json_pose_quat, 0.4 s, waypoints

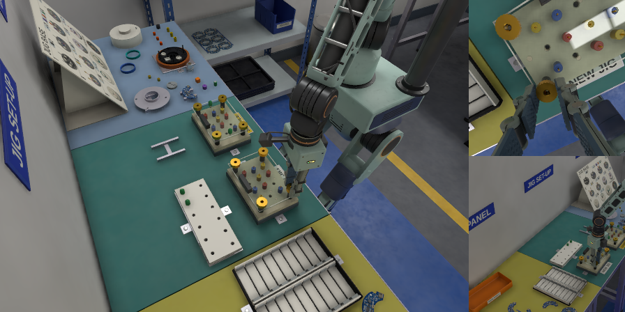R 366 197 87, 0 0 -100, -28 -96 0, 25. Base. Camera 724 527 756, -32 -56 -77, -87 49 0
{"arm": {"position": [0.366, 0.197, 0.087], "rotation": [0.001, 0.990, -0.142, 0.000], "gripper": 0.025}, "base": [0.000, 0.000, 0.000]}

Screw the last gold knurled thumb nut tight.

{"arm": {"position": [0.367, 0.196, 0.087], "rotation": [0.001, 0.834, -0.552, -0.001], "gripper": 0.000}}
